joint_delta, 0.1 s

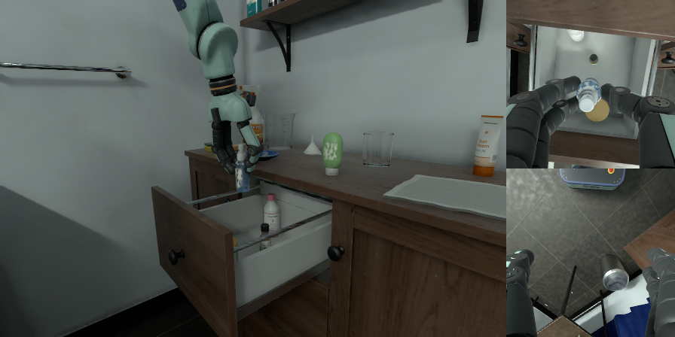R joints -30 33 3 95 -42 77 -68, 532 7 498, 0 0 -100, 0 100 0, 152, tips 0 -92 177, 15 90 178, -15 90 178. L joints 49 25 -13 111 -17 16 93, 343 709 262, 14 20 -97, 82 -57 0, 23, tips 0 24 176, 15 -22 178, -15 -21 178. Torso joints 524. Camera 462 53 403, -13 97 -22, 99 13 -3

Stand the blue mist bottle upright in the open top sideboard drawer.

R500501500499500501500500 L506526501496510474504485t500491497i500508498m500506498
